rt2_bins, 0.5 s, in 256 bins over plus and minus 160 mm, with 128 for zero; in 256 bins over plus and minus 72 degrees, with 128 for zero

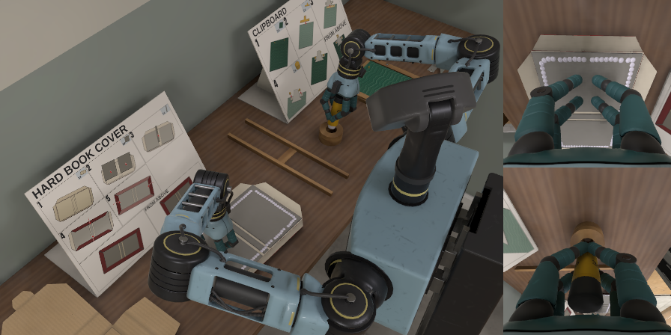R 358 -481 86, 8 19 -98, -97 23 -3, 0, tips 20 -5 130, 19 7 131, -19 6 130, -19 -6 130. L 441 37 38, 0 0 -100, 97 -23 0, 13, tips 18 14 131, 19 -14 131, -19 -14 131, -19 14 131. Base. Camera -27 714 1205, 32 -59 -74, -88 -48 0

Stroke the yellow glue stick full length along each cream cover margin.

0 128 129 120 127 129 128 255 128 128 128 128 128 128 128 128 128 128 128 128 129 128 128 128 128 128 225 128 128 128 128 128 128 128 128 128 128 128 128 128 128 128
